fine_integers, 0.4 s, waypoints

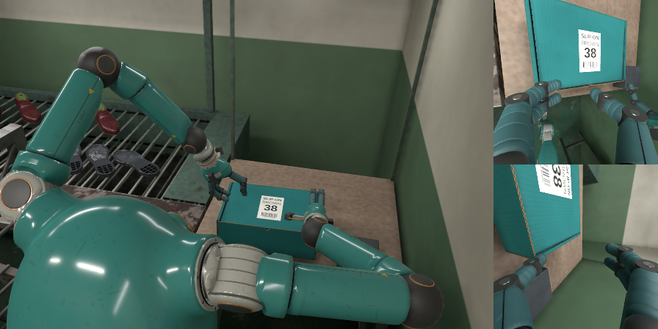R 528 -269 958, 88 19 -44, 42 11 90, 88, tips 0 -53 145, 12 52 147, -12 52 147. L 486 -28 979, 33 -36 -87, 9 -91 41, 43, tips 0 31 146, 12 -29 147, -12 -30 147. Base. Camera -460 -444 1756, 78 31 -55, 38 -93 1
52833,-26878,95752,13749,17325,10753,8801,0,-5319,14549,1152,5195,14666,-1152,5187,14655,48594,-2826,97940,26941,2252,4304,4281,0,3055,14565,1152,-2912,14689,-1152,-2961,14675,0,0,0

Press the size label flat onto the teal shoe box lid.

52843,-26888,95712,13758,17329,10746,8975,0,-5407,14545,1152,5259,14661,-1151,5281,14651,48318,-2497,98129,26963,2254,4276,4499,0,3187,14562,1152,-3038,14685,-1151,-3079,14672,11,-14,0
